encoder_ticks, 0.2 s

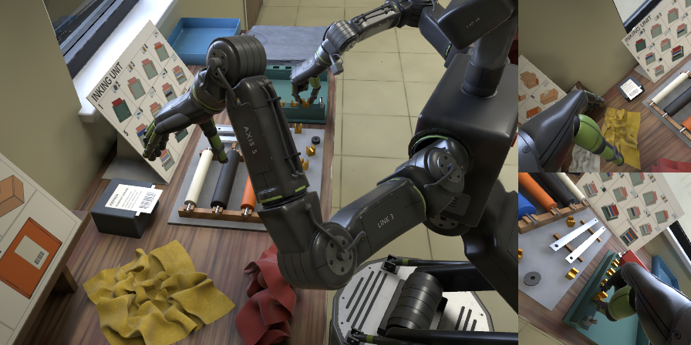R joints 98 47 -92 118 68 -71 45, 471 -131 75, 0 -14 -99, 88 46 -6, 7, tips 17 31 124, 16 60 125, 6 45 62, -10 43 56, -22 42 51. L joints 126 75 -75 96 83 -108 31, 400 447 329, 1 0 -100, -97 -25 -1, 96, tips 15 12 123, 21 -106 124, 4 -106 125, -13 -107 122, -28 -104 102. Torso joints 281. Base. Camera -40 888 829, 41 -61 -67, -85 -52 -5
3161,2580,1002,3385,2824,1239,2562,7,17,31,124,16,60,125,6,45,62,-10,43,56,-22,42,51,3479,2897,1200,3142,2989,821,2399,96,15,12,123,21,-106,124,4,-106,125,-13,-107,122,-28,-104,102,281,0,0,2048

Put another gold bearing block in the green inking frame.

3159,2576,988,3438,2736,1220,2616,0,17,49,118,18,45,120,6,45,63,-10,43,56,-22,42,50,3479,2897,1200,3142,2989,821,2399,96,15,12,123,21,-106,124,4,-106,125,-13,-107,122,-28,-104,102,281,0,0,2048
